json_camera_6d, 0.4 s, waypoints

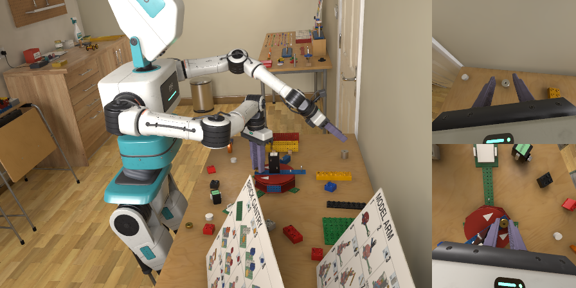R 161 89 1516, 10 90 42, -59 -29 76, 24. L 505 -34 1617, 77 54 33, 9 42 -90, 49. Base. Camera 1607, -10 -90 -42
{"right": {"position": [0.161, 0.089, 1.516], "rotation": [-0.805, 0.320, -0.500, -0.585, -0.291, 0.757], "gripper": 0.024}, "left": {"position": [0.505, -0.034, 1.617], "rotation": [0.626, -0.730, -0.275, 0.091, 0.418, -0.904], "gripper": 0.049}, "base": [0.000, 0.000, 0.000]}

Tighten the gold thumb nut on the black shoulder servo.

{"right": {"position": [0.161, 0.090, 1.516], "rotation": [-0.991, 0.127, -0.043, -0.092, -0.416, 0.905], "gripper": 0.000}, "left": {"position": [0.505, -0.034, 1.617], "rotation": [0.626, -0.730, -0.275, 0.091, 0.418, -0.904], "gripper": 0.049}, "base": [0.000, 0.000, 0.000]}
